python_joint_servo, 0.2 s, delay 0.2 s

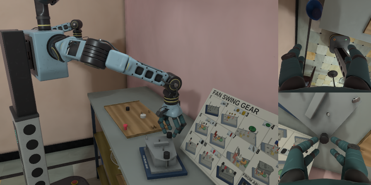R joints 19 94 -46 79 102 -61 -118, 369 -609 95, 8 2 -100, -19 98 0, 30, tips 19 -23 131, 19 23 132, -19 23 131, -19 -23 131. L joints 114 89 -95 129 -78 104 -48, 342 334 298, 0 0 -100, 0 -100 0, 112, tips 19 66 131, 19 -66 131, -19 -66 131, -19 66 131. Torso joints 742. Base. Camera -240 -1246 555, 54 78 -31, 82 -57 -1
right.servo_j([0.340, 1.648, -0.796, 1.377, 1.788, -1.065, -2.060])
right.gripper.move(0.030)
right.move_thumb(0.019, -0.023, 0.131)
right.move_index(0.019, 0.023, 0.132)
right.move_middle(-0.019, 0.023, 0.131)
right.move_ring(-0.019, -0.023, 0.131)
left.servo_j([1.982, 1.550, -1.666, 2.253, -1.360, 1.808, -0.843])
left.gripper.move(0.112)
left.move_thumb(0.019, 0.066, 0.131)
left.move_index(0.019, -0.066, 0.131)
left.move_middle(-0.019, -0.066, 0.131)
left.move_ring(-0.019, 0.066, 0.131)
torso.move(0.742)
base.move(0.000, 0.000, 0.000)

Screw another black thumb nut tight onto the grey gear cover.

right.servo_j([0.337, 1.656, -0.801, 1.385, 1.787, -1.050, -2.020])
right.gripper.move(0.005)
right.move_thumb(0.019, -0.018, 0.131)
right.move_index(0.019, 0.015, 0.132)
right.move_middle(-0.019, 0.014, 0.131)
right.move_ring(-0.019, -0.014, 0.131)
